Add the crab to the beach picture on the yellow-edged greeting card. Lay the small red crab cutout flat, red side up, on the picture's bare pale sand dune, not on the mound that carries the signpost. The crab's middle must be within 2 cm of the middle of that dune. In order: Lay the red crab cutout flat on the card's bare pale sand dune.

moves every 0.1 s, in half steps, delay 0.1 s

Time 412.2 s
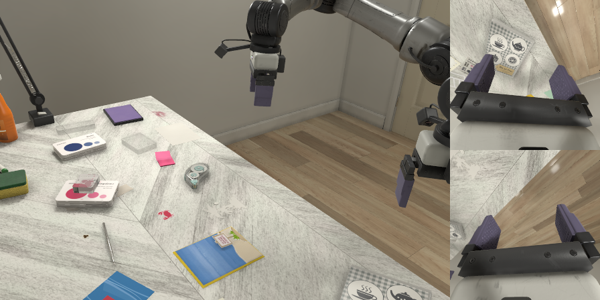C528 R523588483496600496497504600094e571534552 L584591381498600503598502482094e641551321

hold
B500497501
B500490505
B500480509
B500469514
B499460518
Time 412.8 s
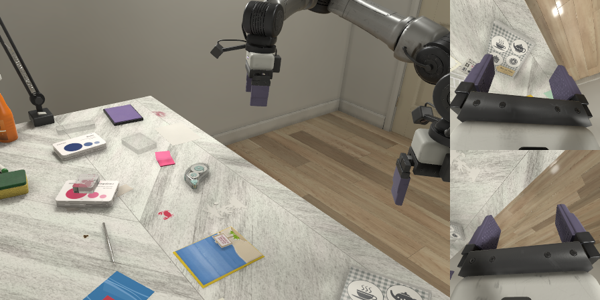C528 R518588485496600495494504600094e564534555 L581591385498600503599502484094e640551326

B499452522
B498445525
B496439528
B495435530
B494433531
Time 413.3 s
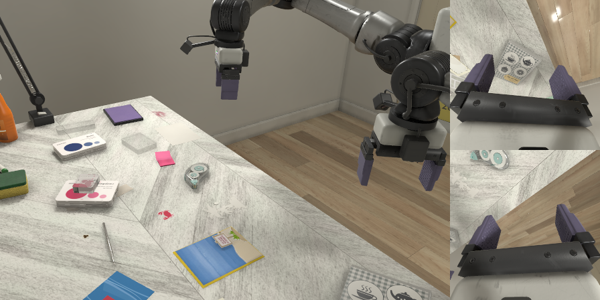C528 R498588495496600495485504599094e537534569 L571591402498600503600502494094e635551348

B492432532
B490433531
B489435530
B489439529
B488444527
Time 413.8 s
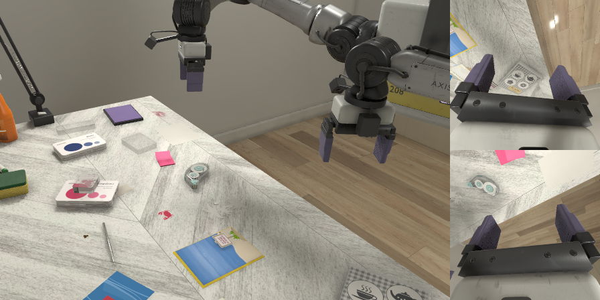C528 R476588506497600495473504596094e507534584 L559591422497600502600502505094e628551376

B488451524
B489459520
B491467516
B493475512
B495484508
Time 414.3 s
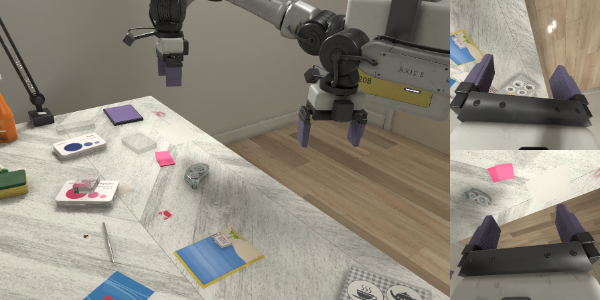C528 R464588513497600495467504594094e489534593 L552591434497600502599502512094e625551394

hold
hold
hold
hold
hold
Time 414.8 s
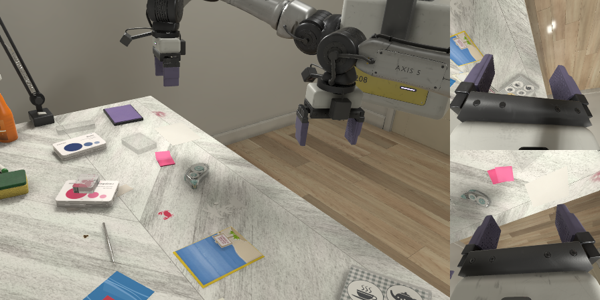C528 R463588513497600494466504594094e488534593 L552591435497600502599502513094e625551395

hold
hold
hold
hold
R498500503
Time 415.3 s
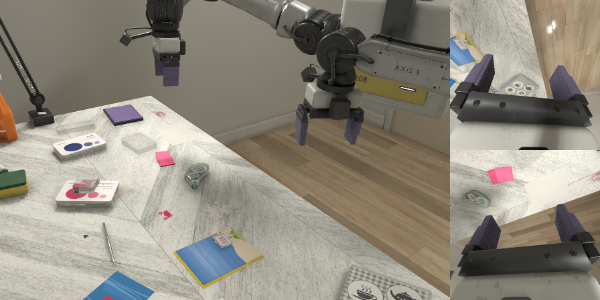C528 R463588513497600494466504594094e488534594 L552591435497600502599502513094e625551395

R498500506500502500500
R497502510500504500500
R493504515498504499500e505510514
R491504518498506499500e505512517
R491504521498508499500e505516517
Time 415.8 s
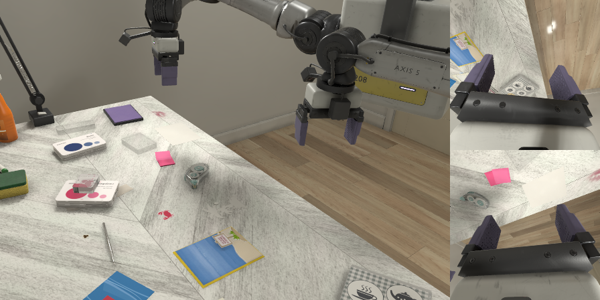C528 R461588516498600494469505595094e488537596 L552591435497600502599502513094e625551395

R490508523498508499500e505522519
R491510524498506496500e505524519
R493512522498508496500
R493516522498508496500
R494520518498506496500
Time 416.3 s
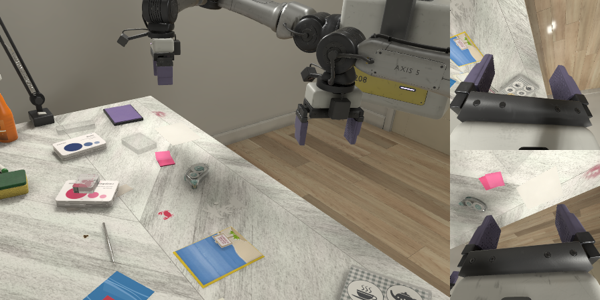C528 R459591522500600492477508597094e490544602 L552591435497600502599502513094e625551395

R496520515497506495500e500542513
R497522510497506495500e499550512
R498524503498504493500e495550503
R501526496498502493500e491548495
R504526488498500493500e491546493
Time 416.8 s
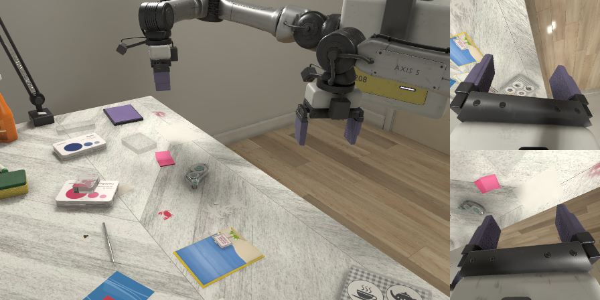C528 R458597524506599489481512598094e489556604 L552591435497600502599502513094e625551395

R505524484499498494500
R506522477499496494500e486544479 Le502500501
R506518469498496496500e483540474
R507514462500494497500e481534470
R508512461501492498500e480528464
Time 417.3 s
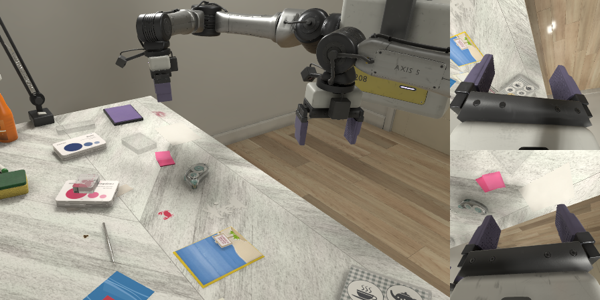C528 R460603517511599489479513597094e485567598 L552591435497600502599502513094e625551395

R509504456503490500500e480524461
R509502456503490500500e479516458
R510498455503490502500e481510460
R509494456503490505500e482504461
R508490458503490505500e482500455
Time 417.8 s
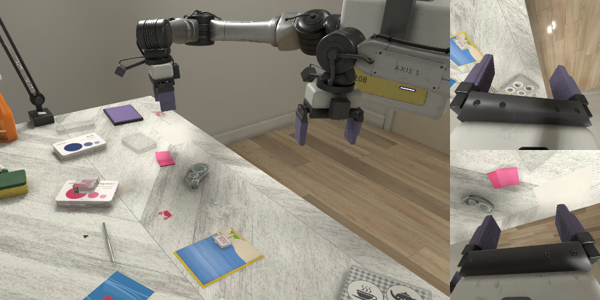C528 R463603505510599492469510595094e480571586 L552591435497600502599502513094e625551395

R507488462503492505500e483496456
R507486465505492507500e485492460
R506484469505492507500e487490462
R505484471505492507500e489486469
R504486475503494505500e491488470
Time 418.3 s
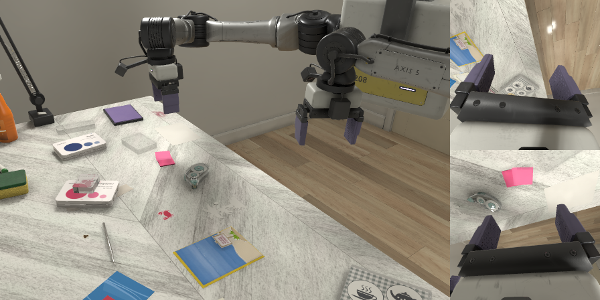C528 R464600497505600497463505593094e477570578 L552591435497600502599502513094e625551395

R503486480503494505500e493490477
R502490484503496505500e495492481
R501490488502498504500e495488486
R502494491500498503500
R501496496500498503500
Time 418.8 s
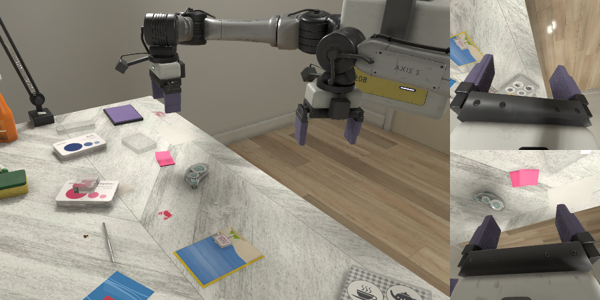C528 R465597492501600500459501591094e475566572 L552592435497600502599502513094e625551395

hold
hold
hold
R502504481500498500460 L498504516497496508460
R502510461500496500460 L494510533493492515460
R504514442500494500460 L490516548491490521460
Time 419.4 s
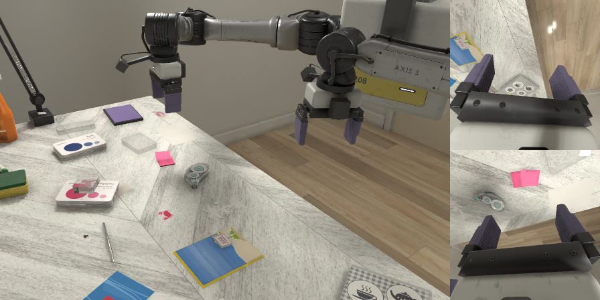C528 R466597489500600500457500590094e474567568 L552592437494600500599506515094e624552396

R505516432500492500460 L487518559489488527500
R507518427500492500460 L486522563489488530460
R507520427500492500460 L483524560489486530460
R507520427500492500460 L483528558489486530460
R504520430500492500460 L482530555489486530460
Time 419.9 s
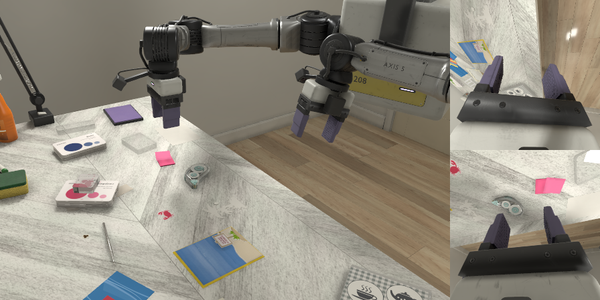C528 R467602471500600500451500587049e473570549 L548598453470595488592532524058e616553399

R505518438500492500466 L485530549490488525466e457526522
R505518445500492500500 L485530542491490521500
R506518447499494502500 L485530539491490521500e462648529
R507520439499494502500 L481536541490488525500e466690547
R506522434500492500500 L481542544489486530500e473666560
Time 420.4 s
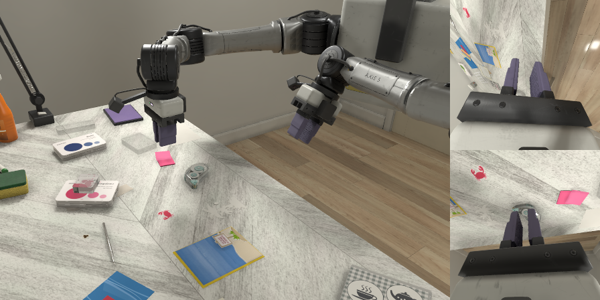C528 R469607455500600500445500584011e475572534 L543606464452584476579554529020e606580407

R506524431500492500500 L481544541487486530500e481628564
R506526428500492500500 L482548536488486529500e488610564
R506528428500492500500 L480552535488486529500e496598560
R506528434499492502500 L481554531488486531500e506590558
R506524447497492500500 L483554525488486531500e515584555
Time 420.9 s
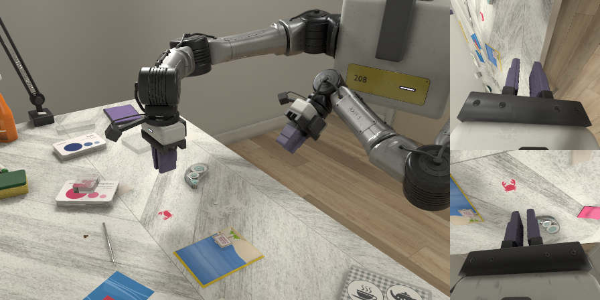C528 R471614436500600501439500579011e481574515 L538619475436565460558576531020e603609424

R504520460 L487556520489488527500e523578551
R502516471500496500500 L490554515492492519500e528568542
R500512480 L494548511495496509500e530556533
L496540505498498503500e531548529
L499530502e528538522
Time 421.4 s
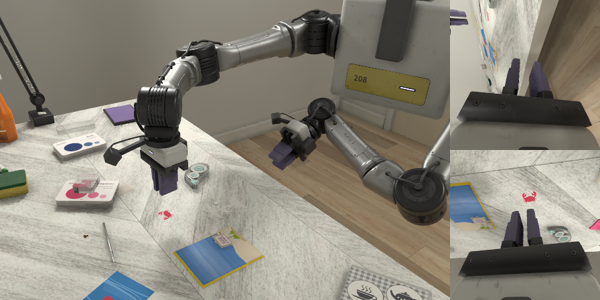C528 R472618427501600500436500577011e485575508 L535632479430550450541586529020e610627435

R500500500 L499516502e517520511
hold
hold
hold
hold
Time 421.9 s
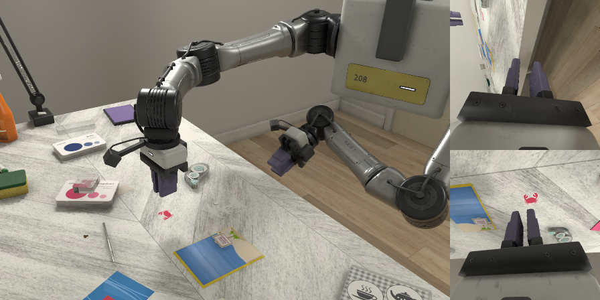C528 R471618427500600500436500577011e485575508 L535635479430550450541587529020e612629436

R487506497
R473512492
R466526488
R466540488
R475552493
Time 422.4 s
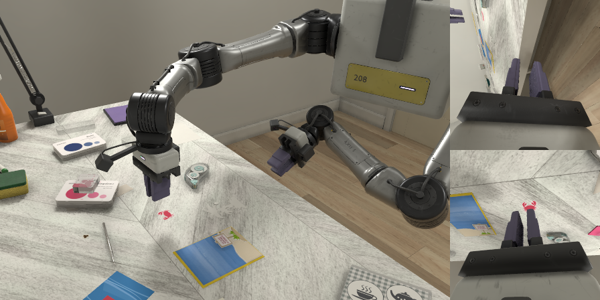C528 R466622425501600500436500577011e487577503 L534635479430550450541587529020e612629436

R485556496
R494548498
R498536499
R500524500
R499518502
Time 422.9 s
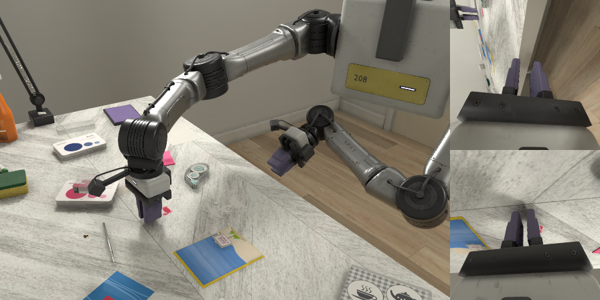C528 R463634424501600500436500577011e490582501 L535635479430550450541586529020e612629436

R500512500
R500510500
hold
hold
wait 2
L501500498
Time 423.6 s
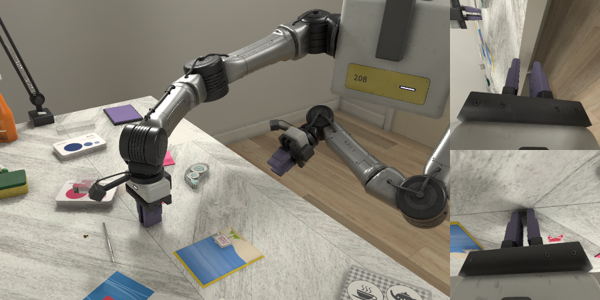C528 R463636425500600500436500577011e490582501 L535635479430550450541586529020e612629436

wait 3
R499494504
R497478510500502500500
R492466527500508500500
R488468544500512500500
R485488554500514500500
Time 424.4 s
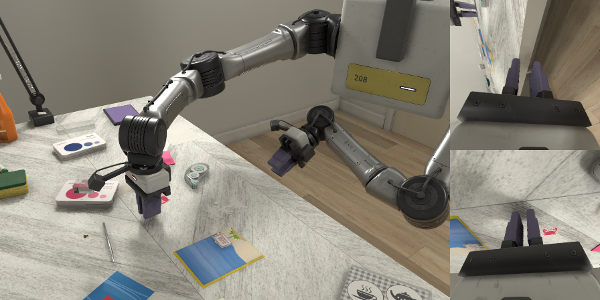C528 R462630430500600500440500580011e486581508 L535635479430550450541587529020e612629436

R487508556500514500500
R492522542501510498500
R496526525501506498500 L501500498
R497522510e497504510
R498516503500502500500
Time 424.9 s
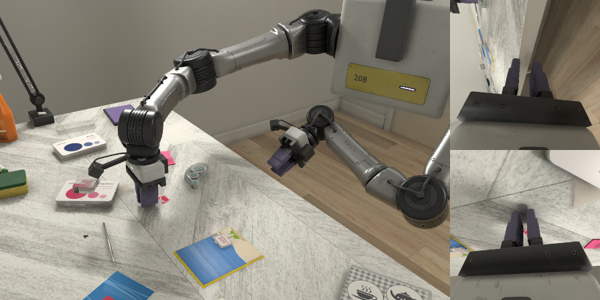C528 R459635439500600500446500584011e482583517 L535635479430550450541586529020e612629436

R499512502
R500510503
R500510503
hold
hold
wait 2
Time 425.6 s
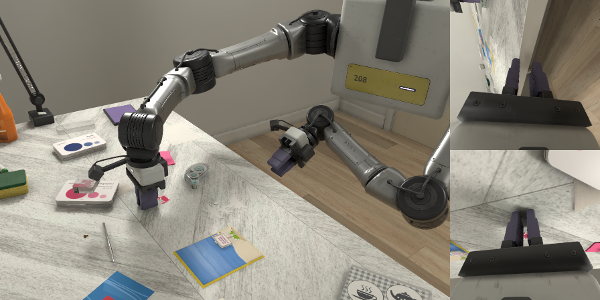C528 R459636439500600500447500585011e482583518 L535635479430550450541587529020e612629436

L502500501
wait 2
R505510504 Le505506504
R508510506 L499500502e508512509
R513510510 Le511514511
R517510511500502500500 L502502501e511514511
R517510511501504498500 L502502501e511514511
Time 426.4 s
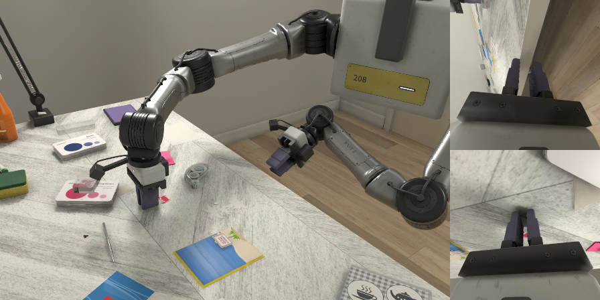C528 R460636440500600500448500585011e481583519 L534635479430550450541587529020e614632438

R515510510501506498500 L500502500e510514510
R511510509500508500500 Le509514512
R509510507500510500500 L500500500e509514512
R509510507501510498500 L498500499e510514513
R509510507501512498500 L498500499e510514513
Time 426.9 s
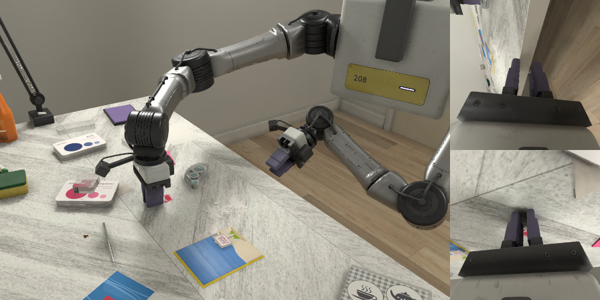C528 R462636442500600500454500589011e481584521 L533635479430550450541586529020e616636442

R511510509500514500500 Le510512513
R514510511500518500500 L500500503e510512513
R516510512501520498500 L500502503e509512515
R517510511501522498500 L500502500e509512515
R524510509501522498500 Le509512515
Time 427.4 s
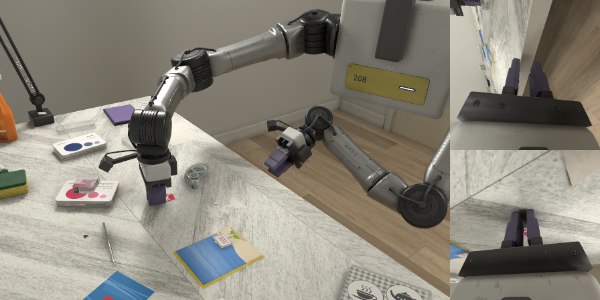C528 R464636443500600500469500595011e480584524 L532635478430550450541587529020e619639445

R528510509501520498500 L500500500e509512515
R536510506 Le509512515
R544510502500496500500 L500502500e509512515
R545510497500484500500 Le510512516
R542510498501480498500 L501500498e510510516
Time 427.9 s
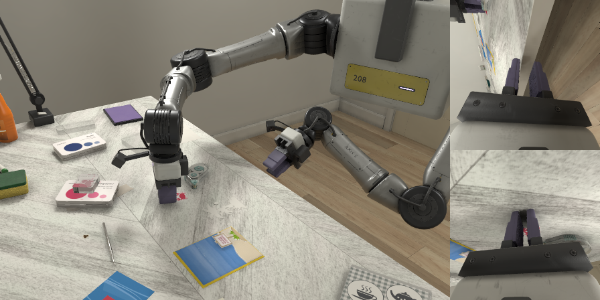C528 R471636444499600500473500596011e479585526 L531635478430550450541587529020e621642450

R541510499501478498500 L503500500e508510516
R540512504501476498500 L502502501e508512516
R538510504501476498500 L500502500e508510516
R535510504501478498500 L498500499e508508516
R533510506500478500500 Le505506509
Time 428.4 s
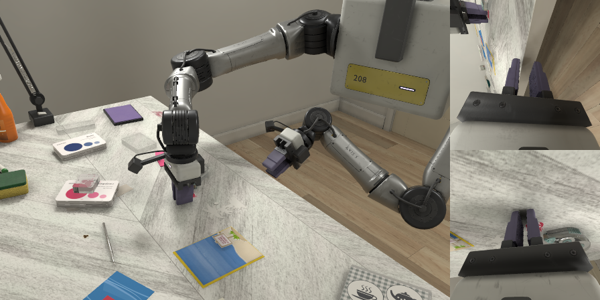C528 R480636444500600500454500589011e479585526 L531635477430550450541587529020e623644454

R535510510498478499500 L500502500
R538510517498482499500
R541510522501488498500 L500500500
R543510526 L500500500
R545510527 L500502500
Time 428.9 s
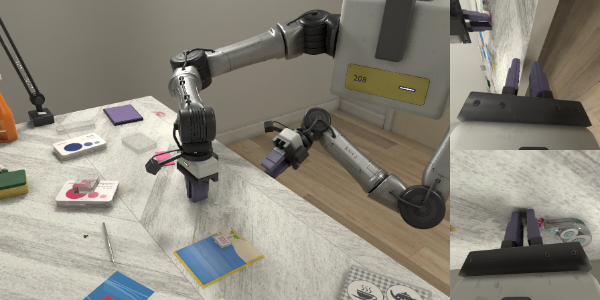C528 R489636448500600500443500582011e479586529 L530635477430550450541587529020e623645455

R542510531 L500502500
R542510531
R543510529 L502500501
R543510529 L500500500
R542510531 L500502500
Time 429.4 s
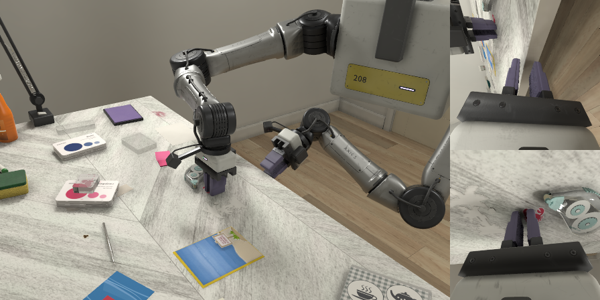C528 R498636454500600500443500582011e478587533 L530635477430550450541587529020e622644455

R542510531
R543510529 L502502501
R542508528
R542508528
R543508529e499500512 L502500501
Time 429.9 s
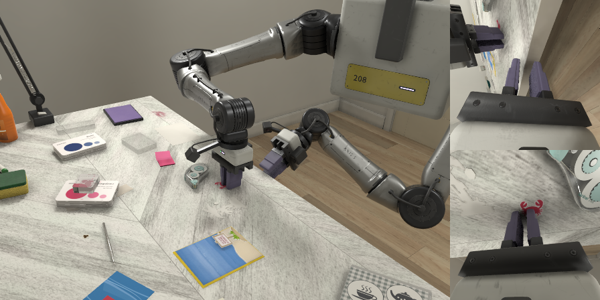C528 R507636461500600500443500582011e478588537 L529636476430550450541587529020e622644455

R542508531
R541508529
R539508525
R536508523
R528508519
